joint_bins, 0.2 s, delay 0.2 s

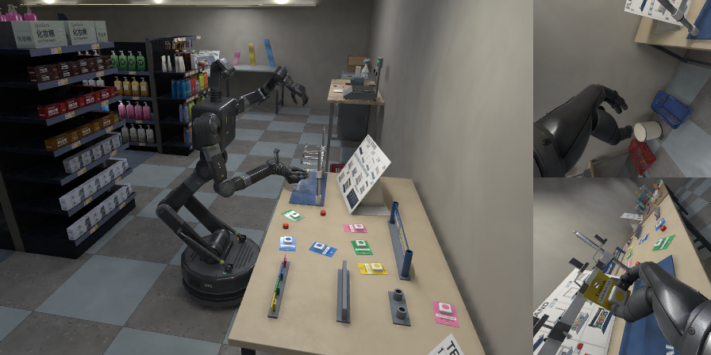R joints 16 4 -41 97 103 81 -12, 527 -139 100, 100 -2 4, -2 -100 -2, 35, tips 16 22 125, 23 72 126, 7 72 125, -10 43 56, -22 42 51. L joints 98 70 -55 119 69 -101 12, 428 381 353, 14 46 -88, -96 28 0, 32, tips 15 -23 124, 24 -70 125, 6 -71 125, -10 -40 66, -21 -39 59. Torso joints 279. Base. Camera 657 -1877 827, -17 90 -40, 98 19 1

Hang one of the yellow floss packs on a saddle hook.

132 126 130 121 129 125 130 55 128 128 128 128 128 128 128 128 128 128 128 128 128 128 128 128 128 128 128 128 128 128 85 128 128 128 128 128 128 128 128 128 128 128 128 128 128 128 128 128 128 128
